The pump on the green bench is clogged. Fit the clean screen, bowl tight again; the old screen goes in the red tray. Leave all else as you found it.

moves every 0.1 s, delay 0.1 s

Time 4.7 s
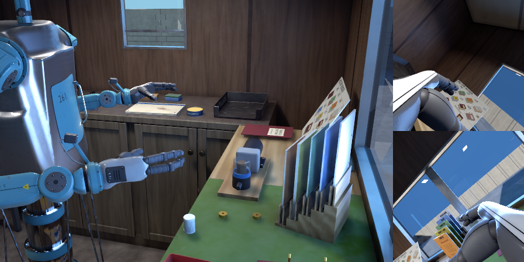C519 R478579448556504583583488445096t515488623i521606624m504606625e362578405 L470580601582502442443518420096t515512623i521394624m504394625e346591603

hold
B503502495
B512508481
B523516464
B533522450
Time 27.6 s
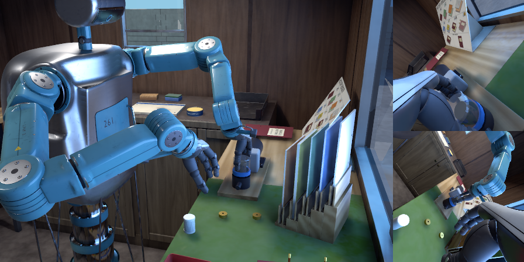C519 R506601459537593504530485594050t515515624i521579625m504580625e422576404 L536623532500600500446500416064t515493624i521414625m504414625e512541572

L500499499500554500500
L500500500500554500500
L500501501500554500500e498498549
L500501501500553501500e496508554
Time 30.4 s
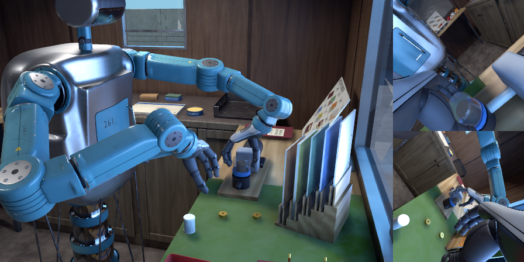C519 R506601459537593504530485594050t515515624i521579625m504580625e422576404 L536623532499600499592501461052t515487624i521419626m504420625e511558567

L501500501501510499500t501500500i500501500m500499500
Lt501491499i500506499m500499499
Lt501480496i500513497m501503498
Lt502473494i499519496m501508498
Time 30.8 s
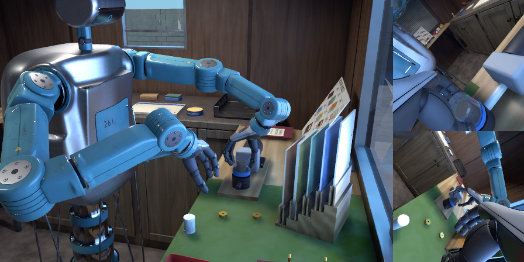C519 R506601459537593504530485594050t515515624i521579625m504580625e422576404 L536623532499600500588500453048t515484624i521420625m504421625e511558566

L501500500500489499500e501497504
L501500500500476500500t503472493i499522496m500511498
L501500501500462500500
L500500501500452500500
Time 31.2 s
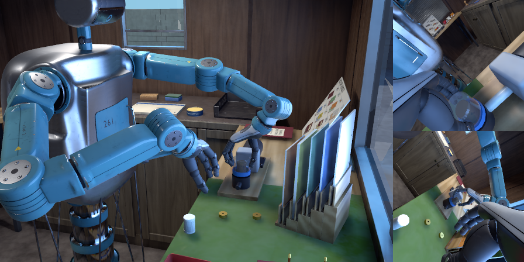C519 R506601459537593504530485594050t515515624i521579625m504580625e422576404 L536623532500600500597500474046t514483624i521421625m504422625e512557568

L500500500500447500500m500510498e507496550
L500500500499446500500
L500500500499445500500
L500500500499446500500e494493558
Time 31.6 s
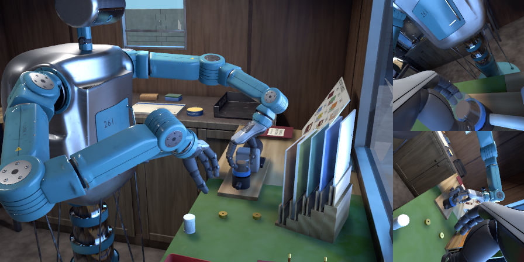C519 R506601459537593504530484594050t515515624i521579625m504580625e422576404 L536622532500600501582499557046t514484624i521421625m504423625e514556594

L500500500499450500500
L500500500499456500500
L500500499499460500500e490486532
L500500499499462500500
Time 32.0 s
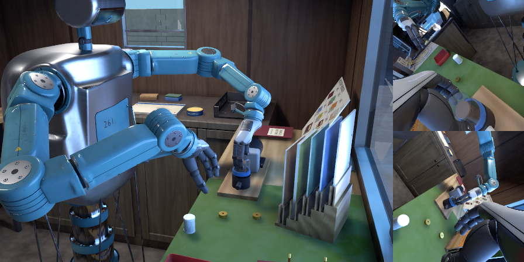C519 R506601459537593504530485594050t515515624i521579625m504580625e422576404 L536622532500600501530499595046t514484624i521422625m504424625e511551611

L500500499499464500500e494475514
L500500499499465500500
L500500499499471501500t504470493i500519497m500507499
L500500499499478501500
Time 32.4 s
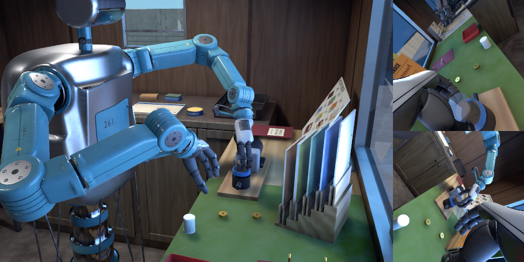C519 R506601459537593504530485594050t515515624i521579625m504580625e422577404 L536622532501600500485500599046t514485624i521422625m504424625e509543614

L500500499500481500500
L499500499500482500500e500475482
L498501498500480501500e500505504
Re500500500 L498501498500473501500e501534520
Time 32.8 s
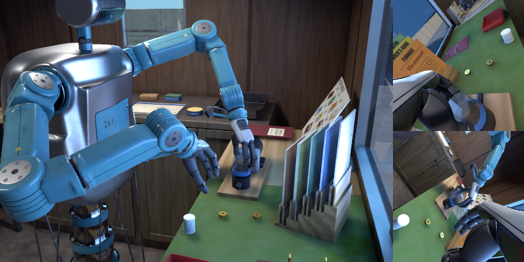C519 R506601459537593504530485594050t515515624i521579625m504580625e422576404 L536622532500600500455500589046t512485624i522423626m503424625e509532610

L500501499500465500500t508470493i499519496m501508498
L501500499500456500500
L500500498500449500500
L500500498500446500500
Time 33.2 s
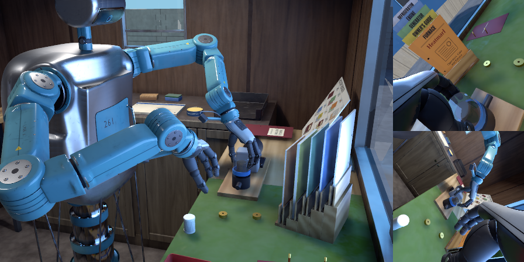C519 R506601459537593504530485594050t515515624i521579625m504580625e422576404 L536622533499600500417499556046t513485624i521422626m504424625e509542614

L500500497500445500500e513510457
L501500497500445500500
L501500497501445500500e508508450
L501500497501445500500e505508451
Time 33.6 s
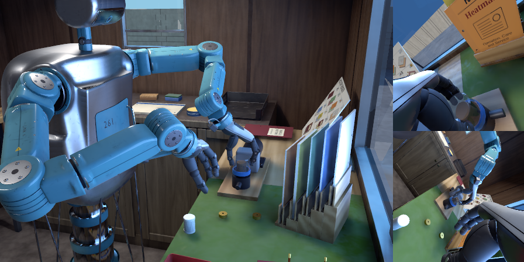C519 R506601459537593503530485594050t515515624i521579625m504580625e422576404 L536622533499600499404499471046t513485624i521423626m504424625e514548594

L501500497501445500500
L501500498501445500500t509469493m500508498e499512460
L501500498500445500500e496498461
L501500498500446500500e495497465
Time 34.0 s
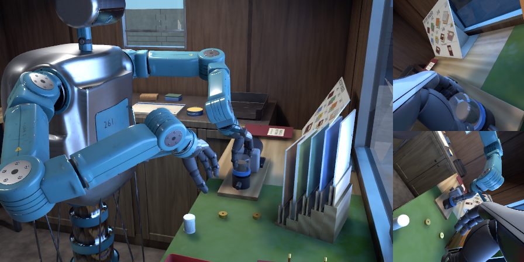C519 R506601459537593503530485594050t515515624i521579625m504580625e422577404 L536622533500600500445500416046t513485624i521422626m504424625e514551581

L502500498500450500500
L502500498500462501500e496506482
L501500498500475501500e497497485
L500502499500482501500e495479479
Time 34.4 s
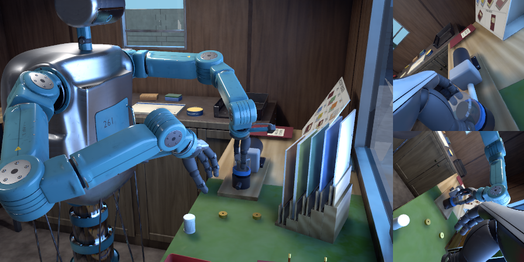C519 R506601459537593503530485594050t515515624i521579625m504580625e422576404 L536622532500600500508500400046t516484624i521421626m503423625e512551568

L501501499500485501500e491468474
L503497499500490500500
L502497499e496490493
L500498500t503471492
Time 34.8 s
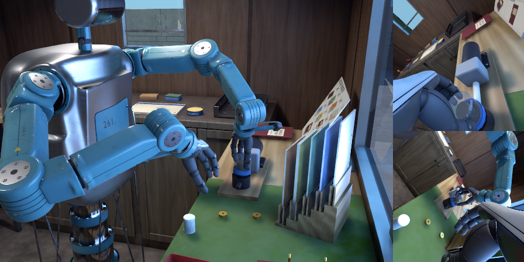C519 R506601459537593504530485594050t515515624i521579625m504580625e422577404 L536621532500600500522500403046t518484625i521421626m503424625e509542562

hold
hold
hold
Lt501471493i499521496
hold
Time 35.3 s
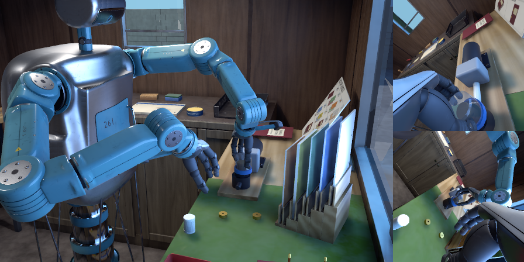C519 R507601459537593504530485594050t515515624i521579625m504580625e422577404 L536621532500600500522500403046t518484624i521421626m504424625e509541561

L499500499
hold
L499500500t500471493
hold
hold
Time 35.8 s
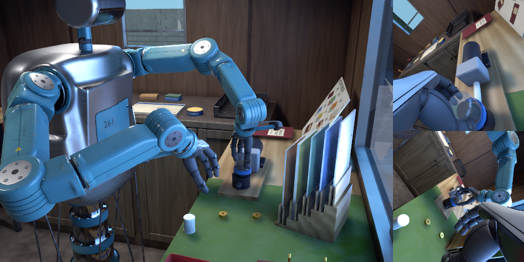C519 R506601459537593504530485594050t515515624i521579625m504580625e422577404 L536621532500600500522500403046t518484624i521421626m503424625e509541561

R501500502 L500498500
R504500513500498500500 L500489500
R508501527500496499500 L500478501
R512501540500495499500 L502468507
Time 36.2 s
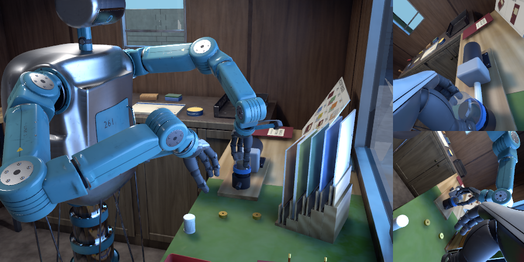C519 R508601462537593504528484595050t515515624i521579625m504580625e426578406 L536618532500600500522500403046t516484624i521421626m503424625e509539563

R514501547500494500500 L503465515
R515501550500493500500 L507471529500499500500t500471493
R515501551500493500500 L510482541e502480534
R515500551500493500500 L511492548
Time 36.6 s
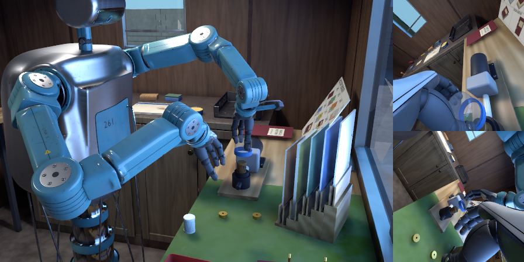C519 R513602480536593507521484597050t515515624i521579625m504580625e438581413 L538606538500600500523500403046t516484624i521421626m503424625e510531570

R515500551500493500500 L511496549
R515501551501493500500 L511498549
R515501551501493499500 L511498549
R515501550500494499500 L511498549e496495534
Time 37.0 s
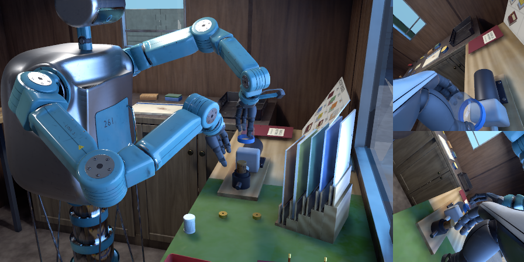C519 R520602501535593511510484598050t515515624i521579625m504580625e454582427 L543603559500600500523500403046t514484624i521421626m503423625e511526587

R515502549500494499500 L511498548e494494531
R515508545500494500500 L510498545e494500533
R514513539500496500500 L509499540e496507531
R510517526500498499500 L507500531e497509524
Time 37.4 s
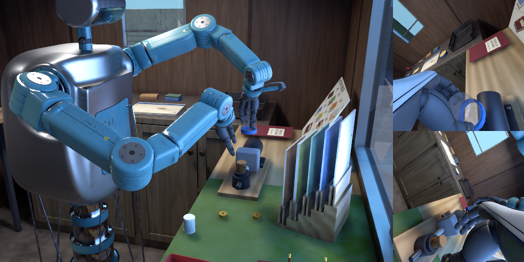C519 R528605524534593515500485599050t515515624i521579625m504580625e467582447 L548603581500600500523500403046t514484624i521421626m503423625e508526605

R507516512 L505499521e497504515
R504511503 L502499510
L500499503
L500500501
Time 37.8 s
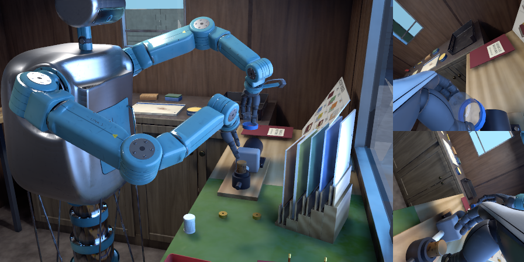C519 R531610529534593515499485599050t515515624i521579625m504580625e467583450 L550602589500600500523500403046t514484624i521421626m503423625e507527609

hold
Lt504471493
hold
R501505501
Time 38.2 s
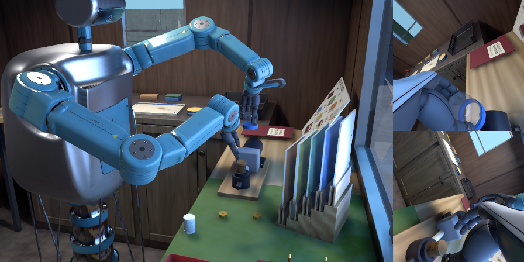C519 R531610529534593515499484599050t515515624i521579625m504580625e467583450 L550602589500600500523500403046t514484624i521421626m503423625e508527609

R505514503
R508523504
R510528505
R509526505t500506500i500495500m500495500
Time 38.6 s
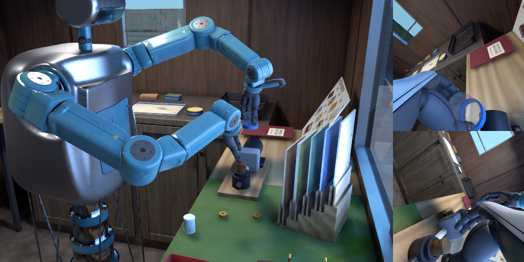C519 R533617531534593515499484599050t515515624i521579625m504580625e467586454 L550603589500600500523500403046t515484624i521421626m503423625e508527609

R507520503500500500500t500512500i500489500m500489500
R504512502t500512500i500488500m500488500
R502505501t500511500i500488500m500488500
Rt500501500i500499500m500499500
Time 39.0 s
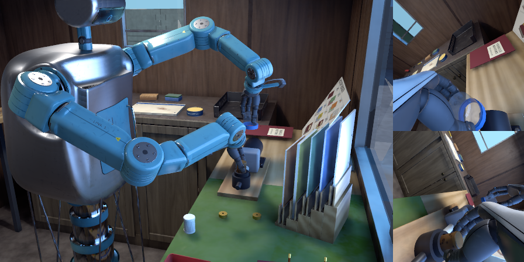C519 R536625532534593515499484599029t515525624i521569625m504569625e467588457 L550603589500600500523500403046t515484624i521421626m503423625e508527609

Rt501510497i500494498m500499499
Rt502521493i499489496m500496497
R500493500t503524492i499485495m500493497
R500479499500501500500
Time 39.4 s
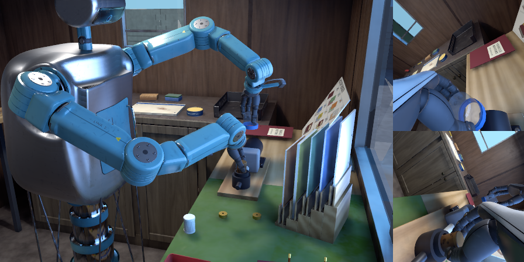C519 R536625532534593515499484599025t515527624i521568625m504568625e467588457 L550603589500600500523500403046t515484624i521421626m503423625e508527609

R498465494500504500500t502523493i499483495m501491498
R494458484500508500500
R490462471500510500500t502523492
R486474459501511500500
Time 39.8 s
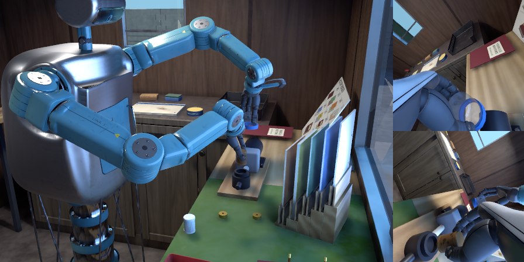C519 R534610527536593512507484599024t515527624i521567625m504567625e467582448 L550603589500600500523500403046t515484624i521421626m503423625e508527609

R483487451501511501500 Lt502471493
R482496448500511501500
R482500447500510501500
R482501447500510500500
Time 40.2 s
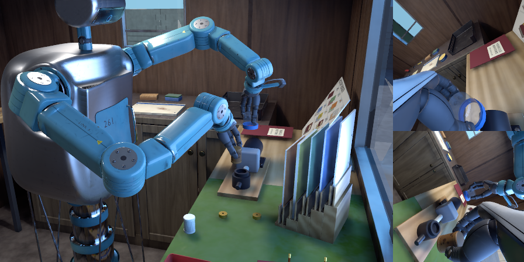C519 R528604509537593507521484596024t515527624i521567625m504567625e459583434 L550603589500600500523500403046t515484624i521421626m503423625e508527609

R482501447500511500500
R482501447500511501500
R482501447500511501500e462492466
R482501447500511501500
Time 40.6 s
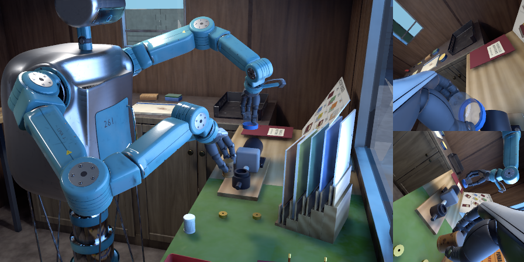C519 R518605484537593501538483591024t515527624i521567625m504567625e439583414 L550603589500600500523500403046t515484624i521421626m503423625e508527609

R482501447499511500500
R482500448499511500500
R482500448500510501500
R482500447500510501500
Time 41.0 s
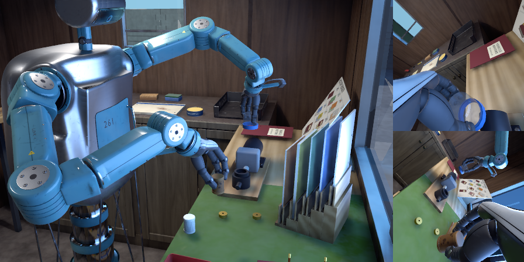C519 R510605461537593495552484584024t515527624i521567625m504567625e420578404 L550602589500600500523500403046t515484624i521421626m503423625e507527609

R483502447500511500500
R483505448500511500500
R483511449500511500500
R484519452500511501500
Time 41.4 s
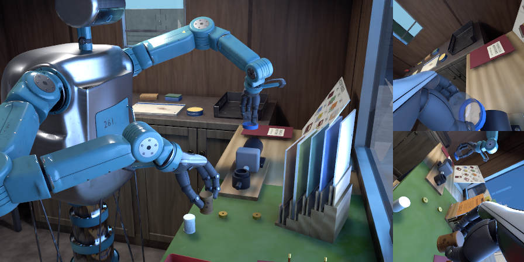C519 R503606441536593490563484576024t515527624i521567625m504567625e406571400 L550602589500600500523500403046t515484624i521421626m503423625e507527609

R487529461500511501500
R491539473499511500500
R495540485499508500500
R498532494500504500500e500506501
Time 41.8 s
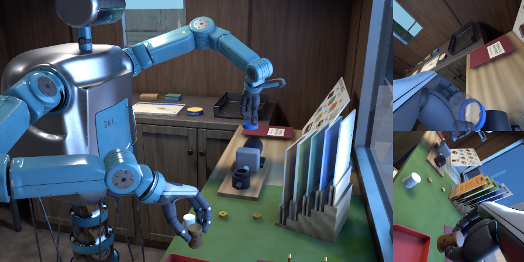C519 R497620424533593484576484563024t515527624i521567625m504567625e395567399 L550603589500600500523500403046t515484624i521421626m503423625e508527609

R500519499
R500508500
hold
hold
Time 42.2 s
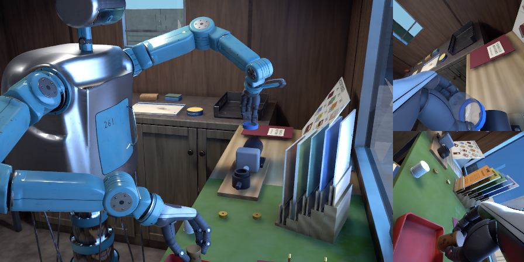C519 R497627423533593483577484562024t515527624i521567625m504567625e396568399 L550602589500600500523500403046t515484624i521421626m503423625e507527609

hold
R500508500
R500516501
R500520501
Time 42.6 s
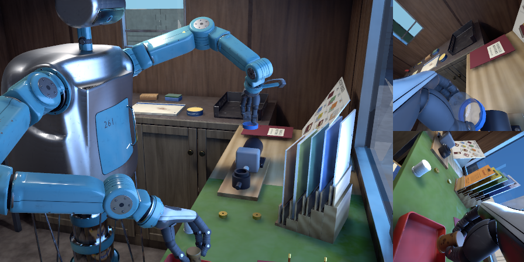C519 R497630423533593483577484562024t515527624i521567625m504567625e396569400 L550603589500600500523500403046t515484624i521421626m503423625e507527609

R500519500t501518495i500488497m500494498
R500516500t500506498i500496499m500498499
R500514499t500499500i500501500m500501500
Rt500499500m500501500
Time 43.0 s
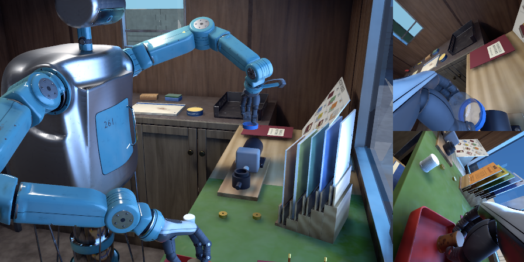C519 R497636423533593483577484562026t515526624i521568625m504567625e397572400 L550603589500600500523500403046t515484624i521421626m503423625e507527609

R500503500t500499500i500502500m500502500
Rt500498500i500502500m500502500
Rt500494500i500506500m500506500
Rt500489500i500510500m500510500
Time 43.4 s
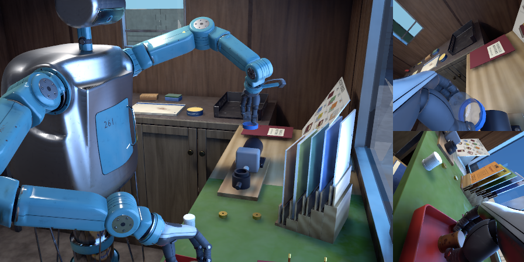C519 R496638423533593483577484562031t515524624i521570625m504570625e397573401 L550603589500600500523500403046t515484624i521421626m503423625e507527609

Ri500508500
Rt500495500i500504500
hold
R500497500
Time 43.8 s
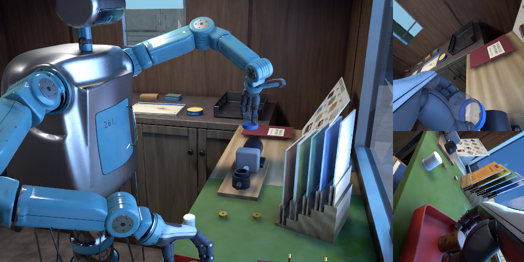C519 R497638423533593483577484562049t515515624i521579625m504579625e397573401 L550603589500600500523500403046t515484624i521421626m503423625e507527609

R500486500
R500474502500499500500
R498467511500495501500
R496466521500490502500 Lt501471493i500521496
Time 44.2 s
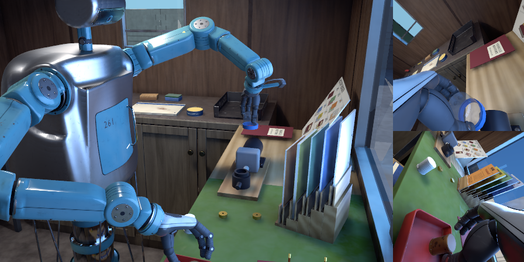C519 R496629425533593484575484564050t515515624i521579625m504579625e396569400 L550602589500600500523500403046t515484624i521421626m503423625e508527609

R494477534501487502500
R492490545501487502500
R491499550501487502500
R492501550500487501500e515514504
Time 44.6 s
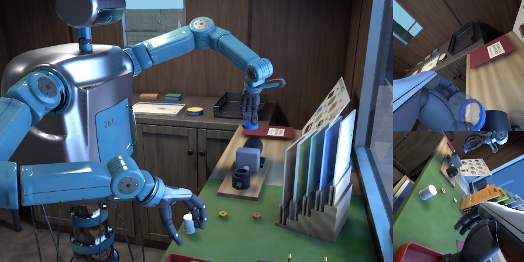C519 R493623443533594491562486577050t515515624i521579625m504579625e399571400 L550603589500600500523500403046t513484624i522421626m504423625e508527609

R492501550500487501500
R491502550501487502500
R492502547501487502500
R493501542501488502500 Lt504471493
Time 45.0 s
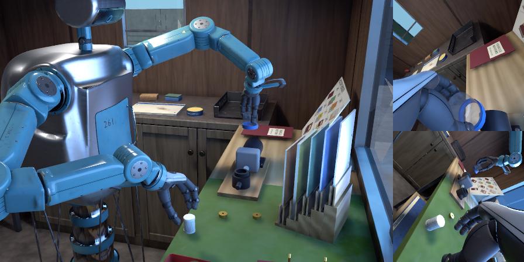C519 R490624464532595497547487587050t515515624i521579625m504579625e407579403 L550603589500600500523500403046t513484624i522421626m504423625e508527609

R494501532501491501500
R496501522500494501500
R498500512
hold
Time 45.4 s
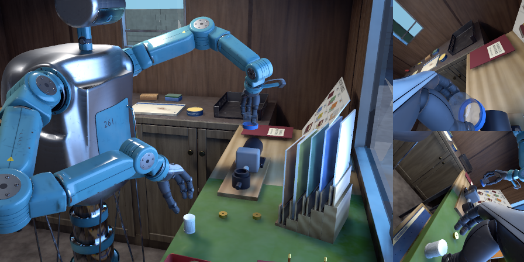C519 R489624474531595500539487591050t515515624i521579625m504579625e412583405 L550603589500600500523500403046t514484624i522421626m504423625e508527609

hold
hold
R504511499
R507521499 Lt505471493
R509527499e503509505
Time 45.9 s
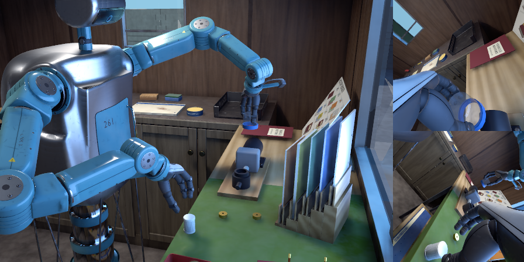C519 R489625474530595500539487591050t515515624i521579625m504579625e413584406 L550602589500600500523500403046t514484624i522421626m504423625e508527609

R509528500t501504500i500497500m500497500e504509506
R508523500t501510500i500492500m500491500
R505517500t500513500i500488500m500488500
R502509500t500511500i500488500m500488500
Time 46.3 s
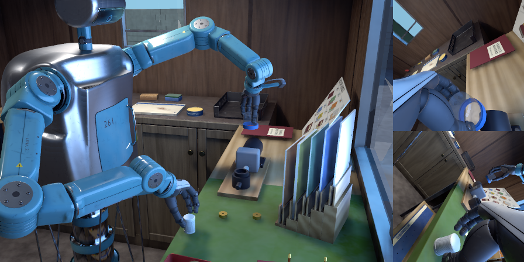C519 R493637474530595501539487591038t515521624i521574625m504574625e414589409 L550602589500600500523500403046t515484624i522421626m504423625e507527609

R501503500t500501500i500498500m500499500
Rt501505499i500497499m500499499
Rt502516496i500491497m500496498
R500498500t502524492i499485495m500492497
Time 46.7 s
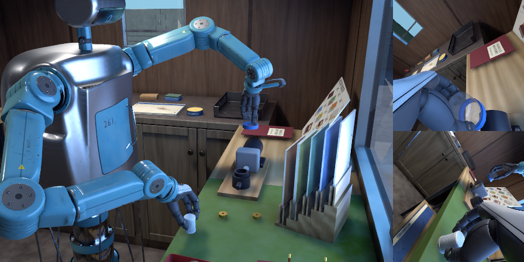C519 R494639474530595500539487591027t515526624i521568625m504568625e414590409 L550603589500600500523500403046t515484624i522421626m504423625e508527609

R500485500500499500500
R501470500t502523492i499483495m500491497
R502457502500496500500
R504449505500494500500m501491497
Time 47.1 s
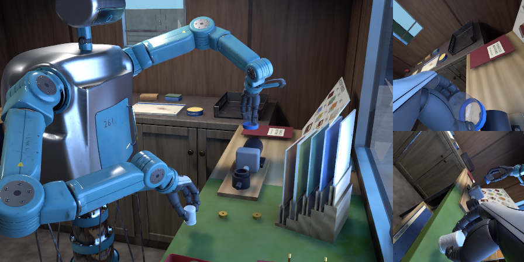C519 R494630474530595501537487592024t515528624i521567625m503567625e415588408 L550602589500600500523500403046t515484624i522421626m504423625e508527609

R508449512500493500500t502523492
R514453520500492500500e537490507
R521463530501492501500e547494515
R527475538501493501500
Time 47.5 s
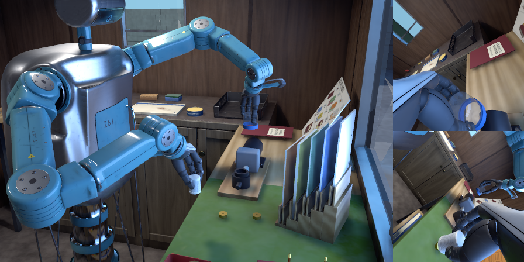C519 R499609480531595504527487595024t515528624i521567625m504567625e426582408 L550602589500600500523500403046t515484624i522421626m504423625e508527609

R530488543500493500500
R531495545500493499500
R531499546500493499500
R532500545500493499500
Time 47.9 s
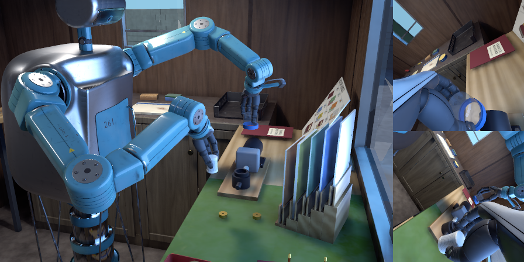C519 R512605499529595508517487598024t515528624i521567625m504567625e447583420 L550602589500600500523500403046t515484624i522421626m504423625e508527609

R532500545500493499500
R532501545500493500500
R532503545500493499500
R531508543501493499500
